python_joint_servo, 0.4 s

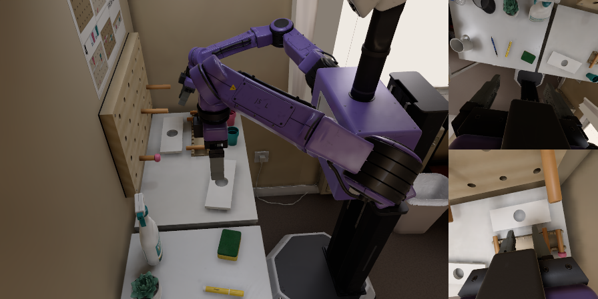R joints 125 73 45 92 -71 -63 35, 581 -467 931, 43 0 -90, 0 -100 0, 37. L joints 151 37 54 95 -6 -116 83, 458 185 1188, 0 0 -100, 0 -100 0, 94. Torso joints 726. Base. Camera 467 749 1723, -4 -74 -67, -100 7 -2
right.servo_j([2.185, 1.281, 0.777, 1.612, -1.248, -1.101, 0.604])
right.gripper.move(0.037)
left.servo_j([2.634, 0.643, 0.944, 1.651, -0.103, -2.030, 1.449])
left.gripper.move(0.094)
torso.move(0.726)
base.move(0.000, 0.000, 0.000)

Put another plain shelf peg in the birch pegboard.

right.servo_j([2.127, 1.483, 0.690, 1.640, -1.380, -0.941, 0.429])
